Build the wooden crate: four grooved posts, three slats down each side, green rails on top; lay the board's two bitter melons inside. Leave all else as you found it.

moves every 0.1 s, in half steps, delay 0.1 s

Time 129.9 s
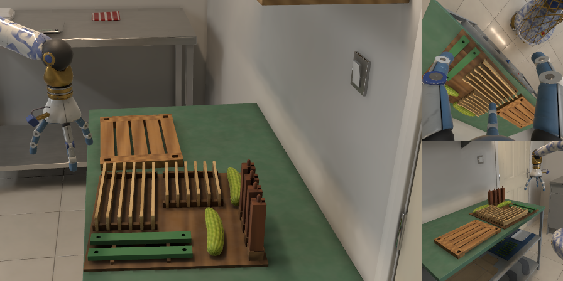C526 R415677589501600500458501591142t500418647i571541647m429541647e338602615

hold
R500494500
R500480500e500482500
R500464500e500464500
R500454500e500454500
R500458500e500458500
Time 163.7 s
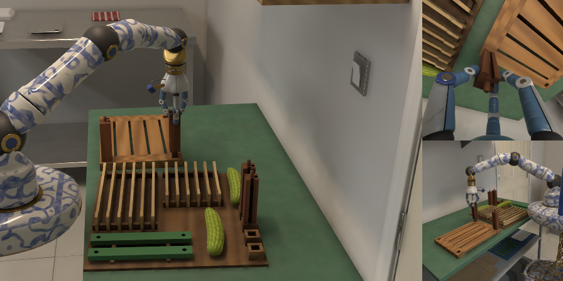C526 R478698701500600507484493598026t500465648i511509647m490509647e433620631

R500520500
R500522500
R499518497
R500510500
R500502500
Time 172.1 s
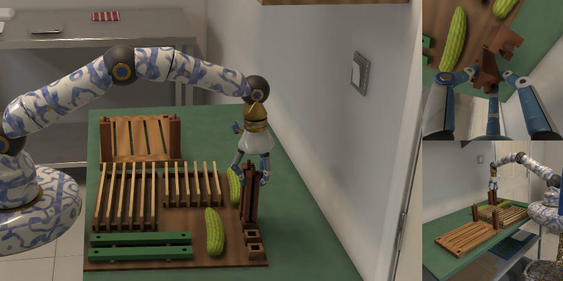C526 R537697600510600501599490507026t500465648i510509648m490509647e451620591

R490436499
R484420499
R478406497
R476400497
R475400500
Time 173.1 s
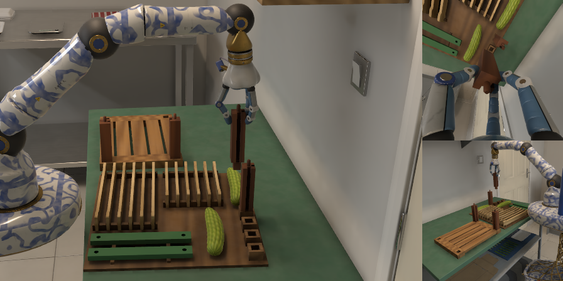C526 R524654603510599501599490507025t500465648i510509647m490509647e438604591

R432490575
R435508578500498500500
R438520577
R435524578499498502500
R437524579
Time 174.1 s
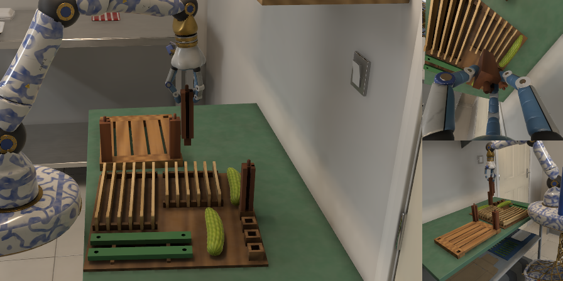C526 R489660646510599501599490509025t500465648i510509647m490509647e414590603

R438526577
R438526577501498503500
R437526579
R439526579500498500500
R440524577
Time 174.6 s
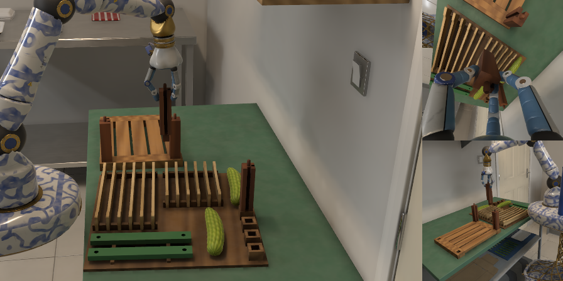C526 R472668668509600501599491511025t500465648i510509647m490509647e411591611

R440526577
R440526577502498501500
R440526577
R437526579500498500500
R438526577
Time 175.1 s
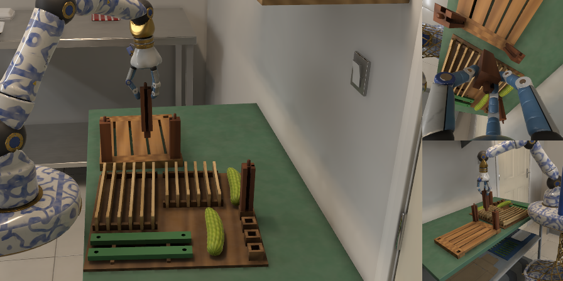C526 R456675689510600501599490512025t500465648i510509647m490509647e409595622

R440526577502498501500
R440526577502498501500
R440526577
R439526579502498501500
R440526577
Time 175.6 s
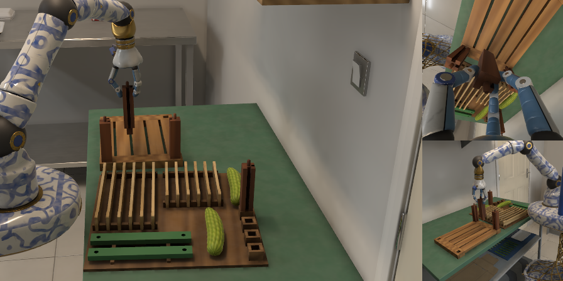C526 R440682710509600501599491513025t500465648i510509647m490509647e406605637

R440528575500498500500
R443526572
R447524569502498501500
R455518557
R465514544
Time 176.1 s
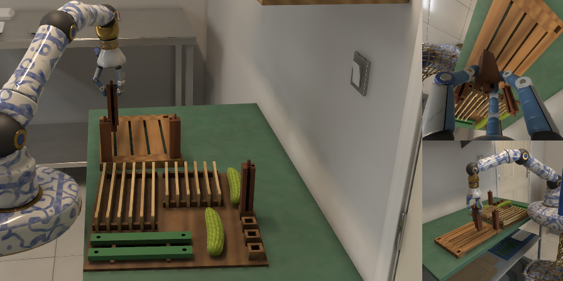C526 R425689730509600501599491515025t500465648i510509647m490509647e401620652

R482508524
hold
hold
hold
hold
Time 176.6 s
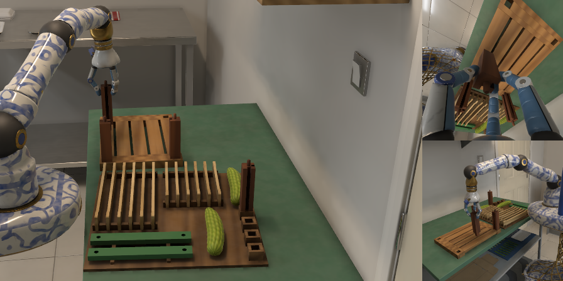C526 R422691734509600501598491515025t500465648i510509647m490509647e400624654

B500504500
B500512500
B499520500
B499526500
B499531500
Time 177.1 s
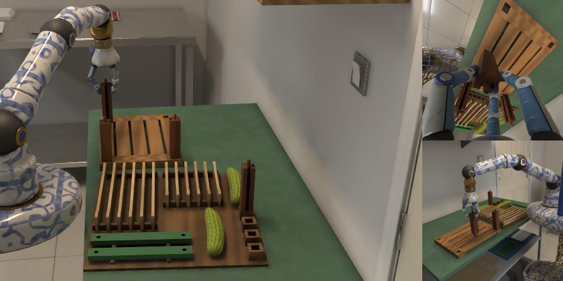C526 R421691739509600502598491515025t500465648i510509647m490509647e399623659

B499536500
B499539500
B500539501
B499537501
B499534500
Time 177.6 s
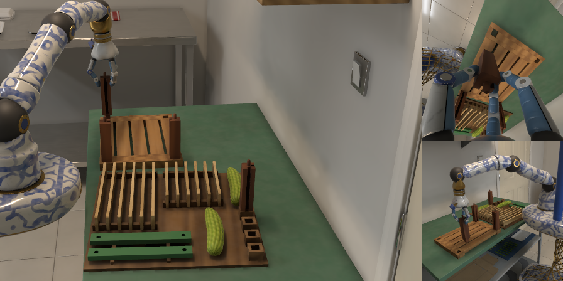C526 R417691759509600502598491515025t500465648i510509647m490509647e394624681

B499528500
B500522500
B500514500
hold
hold
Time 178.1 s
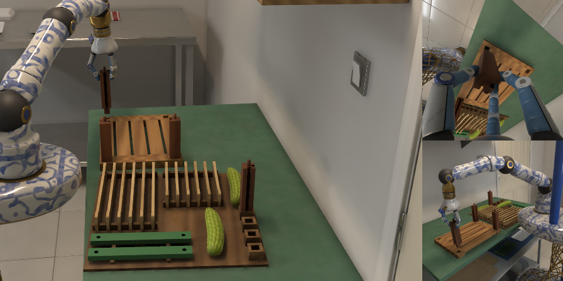C526 R415691771509600501598491515025t500465648i510509647m490509647e393624691

hold
hold
hold
hold
hold
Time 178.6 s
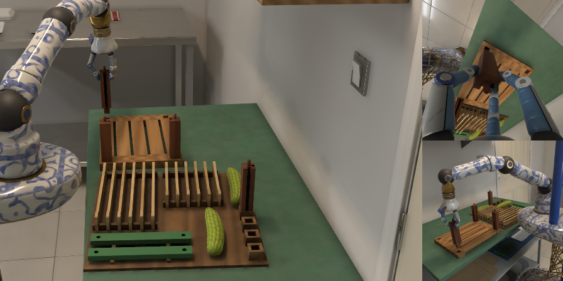C526 R415691771509600502598491515025t500465648i510509647m490509647e393624691

hold
hold
R498510499502500501500
R498522499504502501500
R498526499506502502500
R500524500
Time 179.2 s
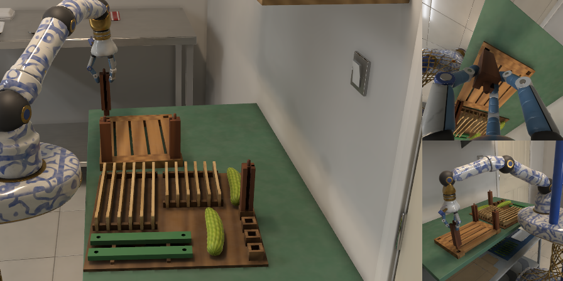C526 R414695771508600504599492514025t500465648i510509647m490509647e393622690

R500518500
R500514500
R500510500
R500510500
R500516500
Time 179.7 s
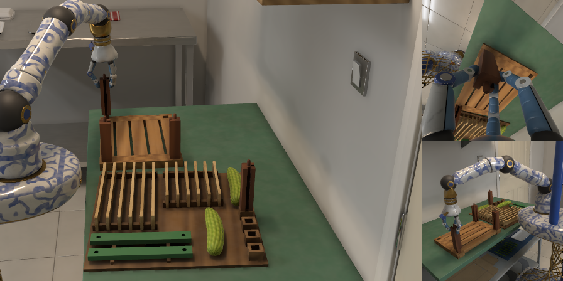C526 R414699771508600504599492514025t500465648i510509647m490509647e393623690

R500522500
R501522498
R501520498
R500510500
hold
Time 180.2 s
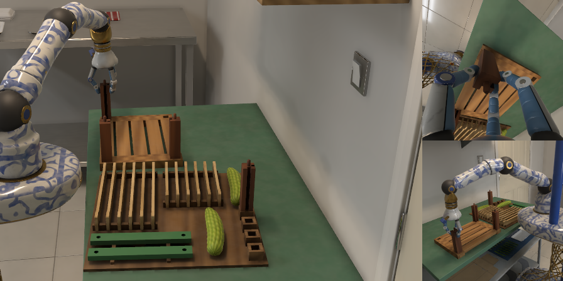C526 R414704771508600504599492514025t500465648i510509647m490509647e394624691

hold
Rt500479500i504496499m496496500
Rt500475501i506495498m494494500
Rt500474500i508495498m492494500
Rt500480497i507498499m493496500
Rt500496498i503500500m497498500
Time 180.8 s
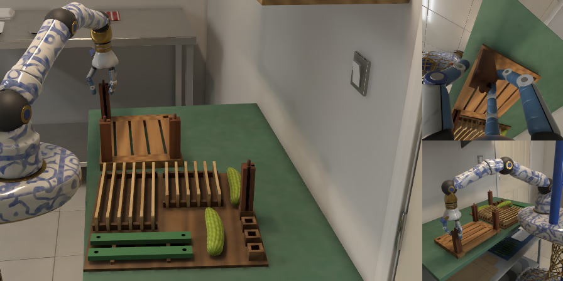C526 R415704771508600504599492514046t500439648i515505645m485505647e394625691

Rt500504499i498502502m502500500
Rt500508501i490502501m509502500
Ri494501501m506502500
Rm508501498
Rt500501500m506500497
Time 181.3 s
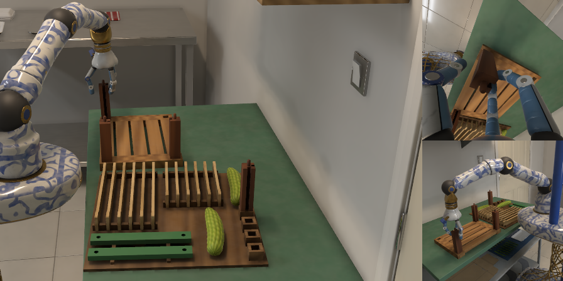C526 R414704771508600504599492514041t500442647i511507647m488508647e394624691

Ri501499499m503499498
Ri502499499m498499500
R501496498m496499501
R506478500i502499499m495499502
R514456502m494499502
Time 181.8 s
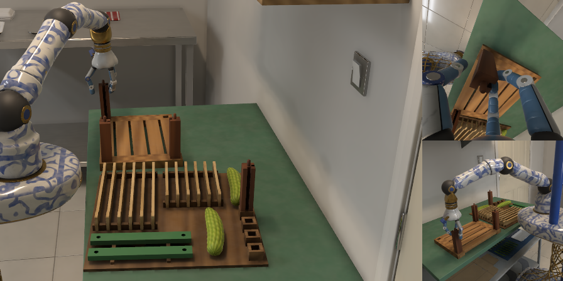C526 R414704771508600504599492514040t500442647i512507646m491507646e394624691

R513440500i499500500m497500501
R506430495m500501500
R505416485t500501500i499501501m502501499
R510408474
R527412456
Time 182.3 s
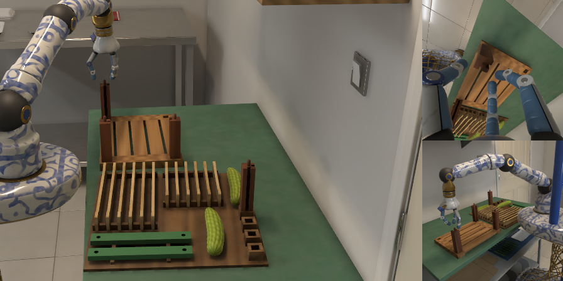C526 R417687770508600505599492514041t500442647i512507646m487507647e394620688

R540426439
R553448427
R560470418497502501500
R565490416
R566502416498502499500
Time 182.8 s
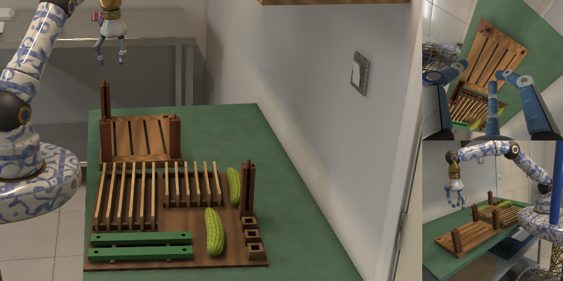C526 R428670754508600505599492514041t500443647i512507647m488507646e397604674

R566508416
R566508418498502499500
R566510418
R566510416
R566510418498502499500
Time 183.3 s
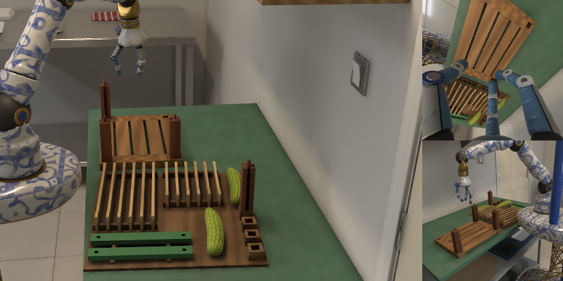C526 R447673729508600504599491512041t500443647i512507647m488507646e402594657

R566510418
R566510416
R566508416
R566510418498502499500
R566510418
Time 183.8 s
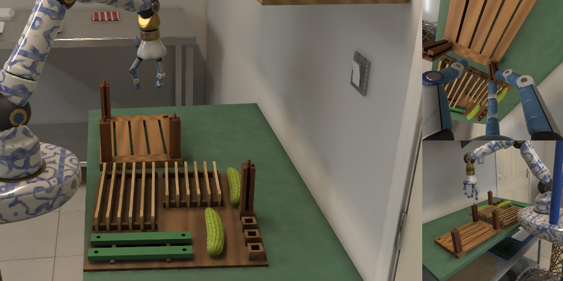C526 R465676706509600503599491511041t500443647i512507647m488507646e406591648

R566510418
R566510418
R566510418499502497500
R566510416
R566512416500502500500
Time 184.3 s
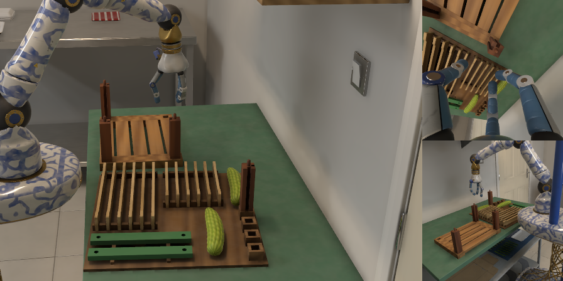C526 R483678684510600503599490510041t500443647i512507647m488507646e412592641

R566512418500502500500
R566510418
R566510418499502497500
R566510416
R566512416
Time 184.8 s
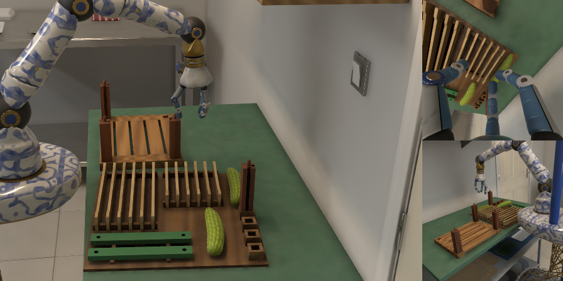C526 R501681662510599502599490509041t500443647i512507647m488507646e422597635

R566512418
R568510417499502497500
R566510416
R566512416
R566512418501502498500
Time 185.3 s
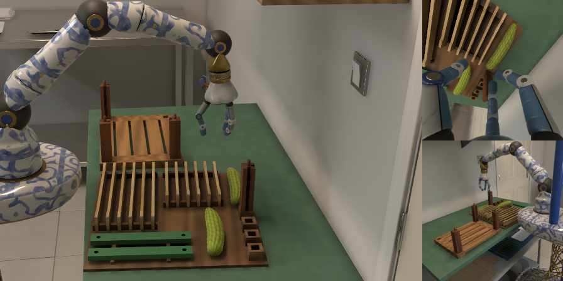C526 R518684639510599501599490508041t500443647i512507647m488507646e435607627

R566512418
R560510423499502497500
R553510431
R542506448
R531506462
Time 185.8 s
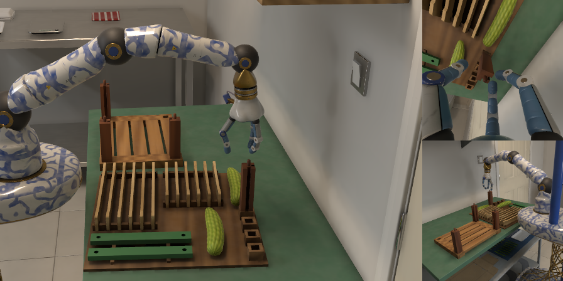C526 R534687619511599501599489507041t500443647i512507647m488507646e447623619

R517504480
hold
R500498500
hold
hold
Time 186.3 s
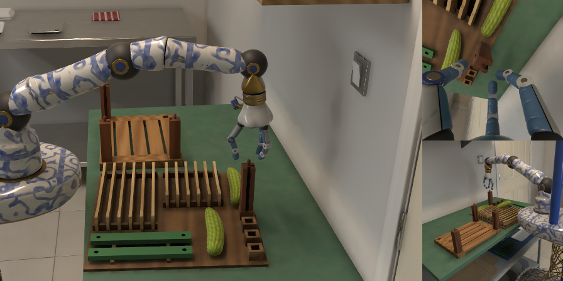C526 R537688616511599501599489507041t500443647i512507647m488507646e449627618

hold
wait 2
R502516501
R503534499
R503544499
R501542498501502498500
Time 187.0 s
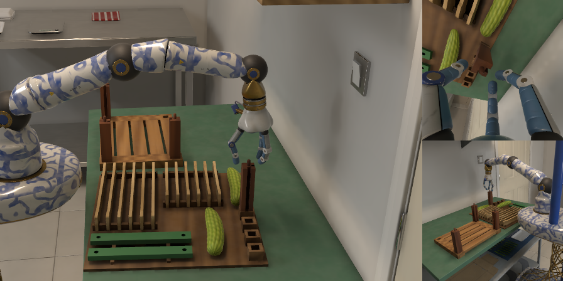C526 R538694616511599501599489507041t500443647i512507647m488507646e450628618

R498536499
R494528500
R489522501
R487514500
R492506499
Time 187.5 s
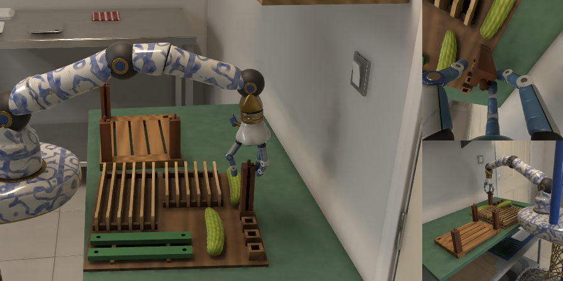C526 R536701616512599501599488506041t500443647i512507647m488507646e448626618

hold
hold
hold
Rt500522499i498499500m502499500
hold
Rt500520499
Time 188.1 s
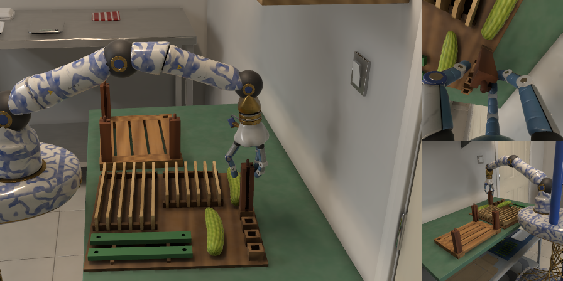C526 R536701615512599501599488506029t500459647i511507647m489507647e448625618

Rt500512499m501498500
Rt500516498i498497499m502496499
Rt500519497i497494499m503493499
Rt500521495i496490497m504489497
Rt500523493i496486496m504485496
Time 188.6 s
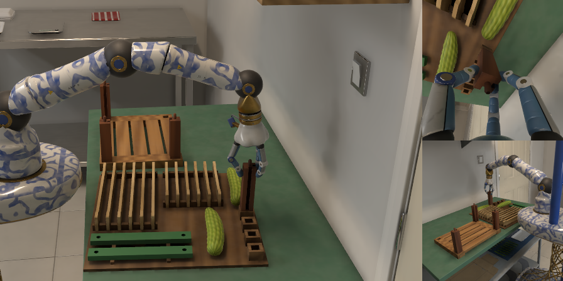C526 R535701615512599501599488506027t500465648i511510648m489510648e448625618

Rt500524491i495483494m506483493
Ri494482493m506482493
hold
hold
R503484499
R503466499
